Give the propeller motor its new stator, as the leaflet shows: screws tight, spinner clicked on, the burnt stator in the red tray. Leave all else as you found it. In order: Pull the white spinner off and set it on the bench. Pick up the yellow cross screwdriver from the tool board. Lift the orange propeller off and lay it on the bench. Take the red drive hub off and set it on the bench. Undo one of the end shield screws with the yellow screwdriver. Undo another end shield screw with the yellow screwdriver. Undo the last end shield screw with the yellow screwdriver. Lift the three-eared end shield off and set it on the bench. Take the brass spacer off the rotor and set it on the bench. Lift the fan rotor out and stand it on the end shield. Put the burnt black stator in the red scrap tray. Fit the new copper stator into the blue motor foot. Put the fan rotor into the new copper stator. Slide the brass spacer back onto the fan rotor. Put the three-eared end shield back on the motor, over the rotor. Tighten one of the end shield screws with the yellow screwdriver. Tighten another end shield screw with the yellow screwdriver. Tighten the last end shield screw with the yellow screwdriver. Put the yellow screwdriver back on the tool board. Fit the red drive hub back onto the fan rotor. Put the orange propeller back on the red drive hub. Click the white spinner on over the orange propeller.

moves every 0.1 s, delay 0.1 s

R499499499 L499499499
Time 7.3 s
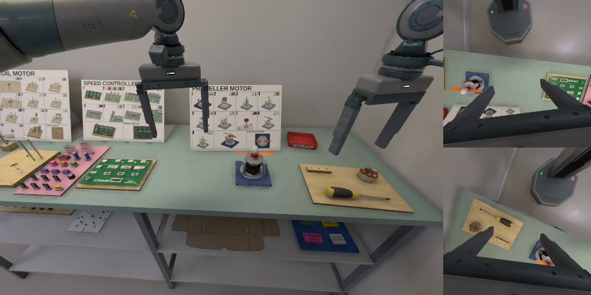C535 R586563339500600500402500481128e638491271 L472560356500600500402500480128e403506308

R499497499 L499498498
R499493499e499494502 L499493498e501495501
R499486498e499487502 L499487498e501489501
R499479498e499480502 L499479499e501481501
R499473498e499475502 L499473498e502476501
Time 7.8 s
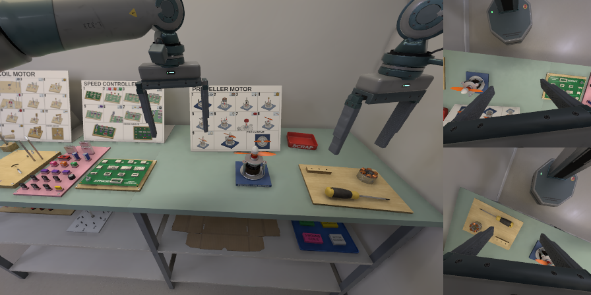C535 R586563339500600500402500481128e638491271 L472560355500600500402500480128e403506308

R499467498e498471501 L499467499e503472501
R499465499e498470501 L500466499e503471501
R499467499e498470502 L500468499e502472501
R500470499e499471502 L499470498e501473501
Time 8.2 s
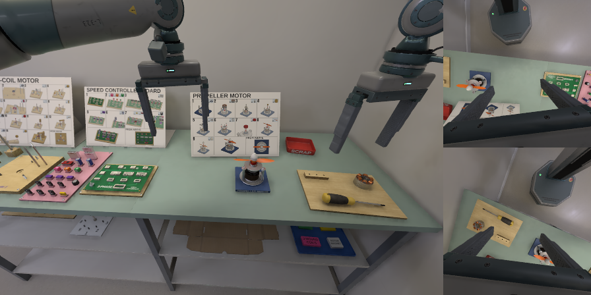C535 R586561339500600500402500481128e638491271 L472559356500600500402500480128e403505307

R500471499e499471502 L499471498e501473501
R499472499e499472502 L499472499e501474501
R499471498e499472502 L499472499e501474501
R499472498e499473503 L499473499e501474502
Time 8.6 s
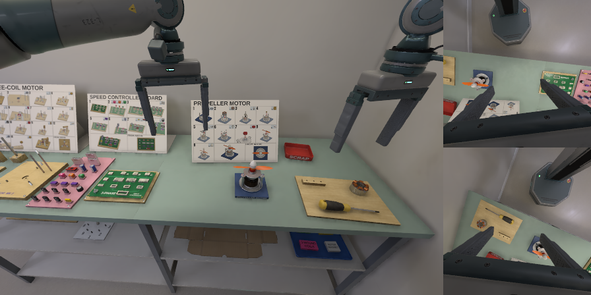C535 R586561339500600500402500481128e637490270 L472558355500600500402500480128e403505307

R499472498e499472503 L499472498e501474501
R499472499e499472503 L499472498e501474501
R499472499e499472503 L499471498e501474501
R499471499e499472502 L499471499e501473501
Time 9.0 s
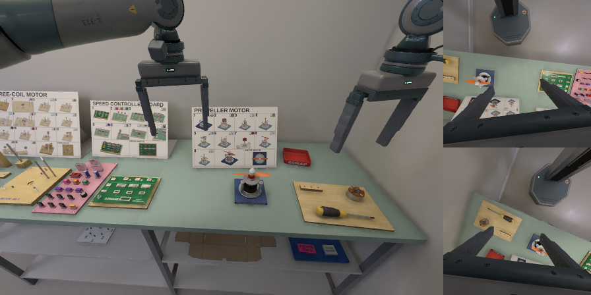C535 R586561339500600500402500481128e637490270 L472559356500600500402500480128e403505307

R499472498e499472503 L499472499e501474502
R499470498e499472502 L499471499e501473501
R499471498e499472502 L499472498e501474502
R499472499e499473503 L499473498e501474501
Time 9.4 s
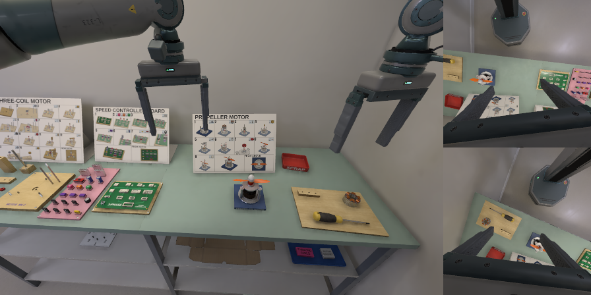C535 R586561339500600500402500481128e637491270 L472559356500600500402500480128e403505307

R499476499e500474504 L499476498e500476502
R499482499e500478504 L499482498e500480502
R499489498 L499489499
hold
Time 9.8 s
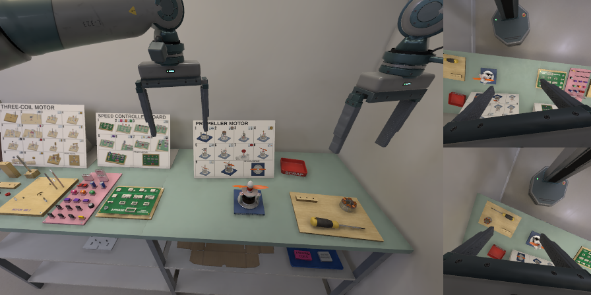C535 R586562339500600500402500481128e638491271 L472559356500600500402500480128e403506308

hold
hold
hold
hold
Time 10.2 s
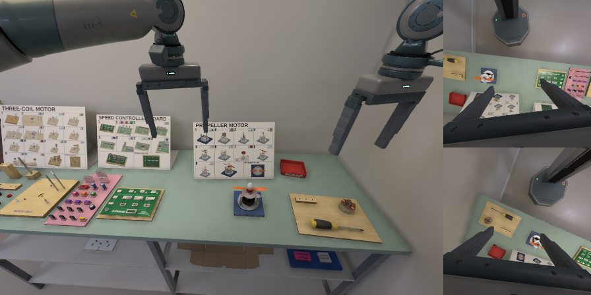C535 R586563339500600500402500481128e638491271 L472560356500600500402500480128e403506308

B503504493
B510513479
B518522463
B525530449
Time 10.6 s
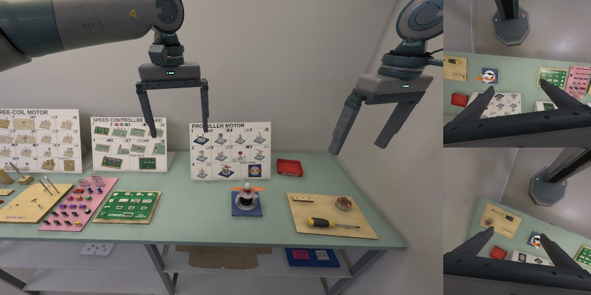C534 R586563339499600500402499481128e637491273 L472560356500600500402500481128e401506306

B530535439
B534539433
B535540431
R502499498 B534539432
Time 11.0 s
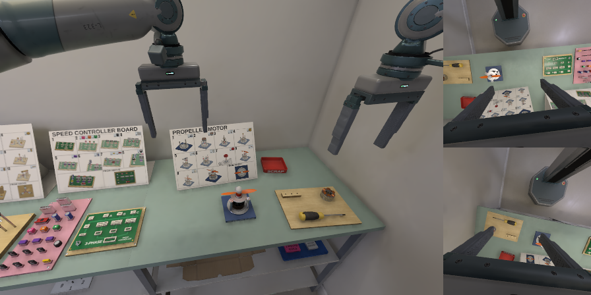C535 R586563339500600500402500481128e639491274 L472560356500600500402500480128e403506304

B530535438
L501498497 B525529448
B518522462
B511513477
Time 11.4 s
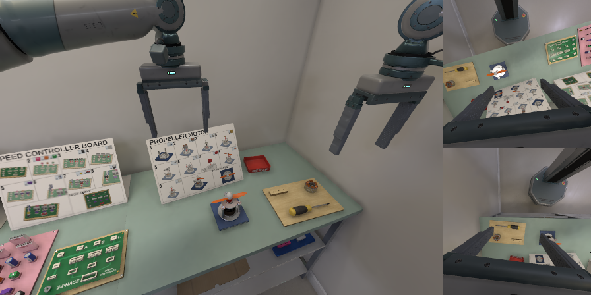C535 R587563339500600500402500481128e639491271 L472560355500600500402500480128e404506305

hold
hold
hold
hold
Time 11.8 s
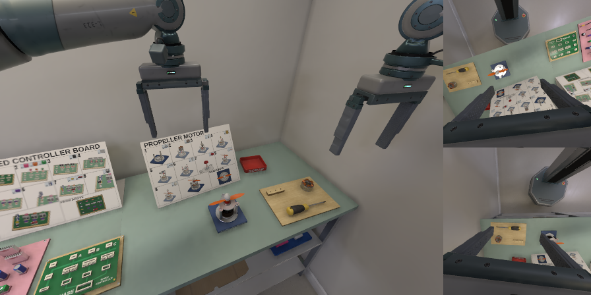C535 R587563338500600500402500481128e638491270 L472560355500600500402500480128e403506307

hold
hold
hold
hold
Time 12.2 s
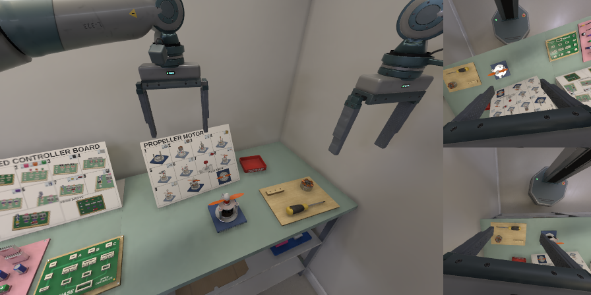C535 R586563339500600500402500481128e638491271 L472560356500600500402500480128e403506307

hold
hold
hold
hold
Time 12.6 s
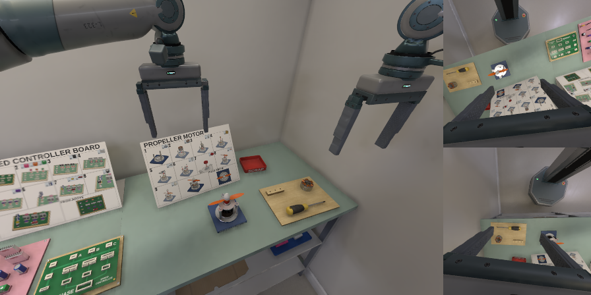C535 R586563339500600500402500481128e638491271 L472560355500600500402500480128e403506308

hold
R500500498
R504502499500499500500
R509505499500498500500
